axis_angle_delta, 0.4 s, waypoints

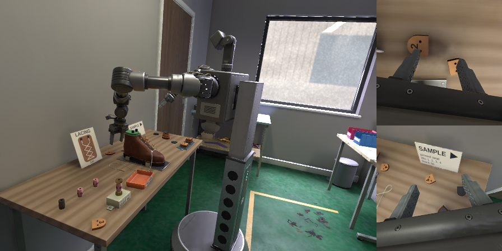R 577 -71 257, 51 43 -74, 64 -76 0, 76. L 576 352 73, 22 -1 -98, -1 -100 1, 66. Base. Camera -401 1191 544, 47 -84 -26, -85 -51 9

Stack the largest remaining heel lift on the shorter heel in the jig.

right position: 0.0 0.0 0.0
left position: 0.4 4.7 -2.5; rotation: 0.01 0.24 0.97 10.1
base: 0.0 0.0 0.0
